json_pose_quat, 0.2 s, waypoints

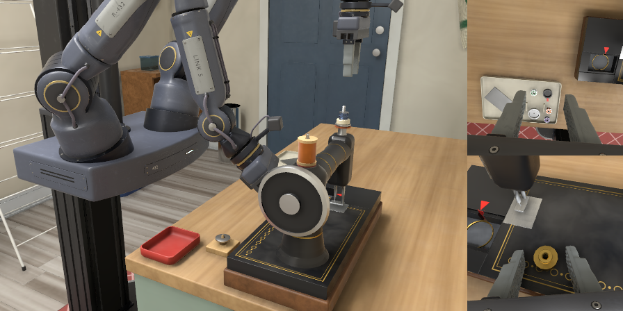R 538 -58 75, 67 23 -71, 33 -94 0, 46. L 563 217 306, 1 0 -100, 0 -100 0, 42. Base. Camera 814 -787 434, -47 82 -32, 87 49 -1
{"right": {"position": [0.538, -0.058, 0.075], "rotation": [0.062, -0.911, -0.156, -0.377], "gripper": 0.046}, "left": {"position": [0.563, 0.217, 0.306], "rotation": [0.000, -1.000, 0.001, -0.003], "gripper": 0.042}, "base": [0.000, 0.000, 0.000]}

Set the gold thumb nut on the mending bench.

{"right": {"position": [0.540, -0.057, 0.073]}, "left": {"position": [0.563, 0.217, 0.307], "rotation": [0.001, -1.000, 0.000, -0.001]}}
